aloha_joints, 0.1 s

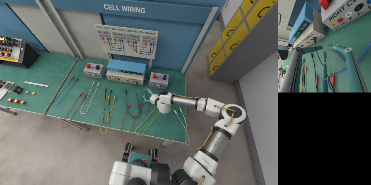R joints 109 34 -118 114 -147 34 78, 631 50 70, 62 52 -59, -45 -38 -81, 17, tips 0 -15 199, 13 8 199, -13 7 199. Torso joints 281. Base. Camera 124 7 988, 47 10 -88, 20 -98 0
[1.905, 0.597, -2.065, 1.986, -2.568, 0.592, 1.356, 0.10, 0.000, -0.015, 0.199, 0.013, 0.008, 0.199, -0.013, 0.007, 0.199, 0.281, 0.000, 0.000, 0.000]

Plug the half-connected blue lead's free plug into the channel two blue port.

[1.804, 0.669, -2.028, 1.979, -2.598, 0.545, 1.251, 0.10, 0.000, -0.015, 0.199, 0.013, 0.007, 0.199, -0.013, 0.007, 0.199, 0.280, 0.000, 0.000, 0.000]
